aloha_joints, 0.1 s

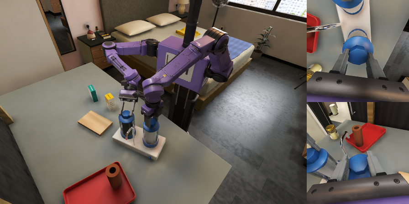R joints 90 51 86 123 19 57 52, 567 -57 221, 78 42 -47, 48 -88 0, 45. L joints 147 -8 18 83 18 -75 123, 536 84 230, -1 0 -100, -99 15 1, 44. Torso joints 833. Base. Camera 949 353 834, -61 -39 -69, -57 82 4
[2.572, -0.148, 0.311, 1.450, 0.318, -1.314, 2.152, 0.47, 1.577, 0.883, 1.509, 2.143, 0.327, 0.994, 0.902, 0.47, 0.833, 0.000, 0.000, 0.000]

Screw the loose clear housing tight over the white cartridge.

[2.527, -0.031, 0.428, 1.468, 0.124, -1.303, 1.683, 0.36, 1.578, 0.883, 1.509, 2.146, 0.333, 0.994, 0.900, 0.43, 0.832, 0.000, 0.000, 0.000]
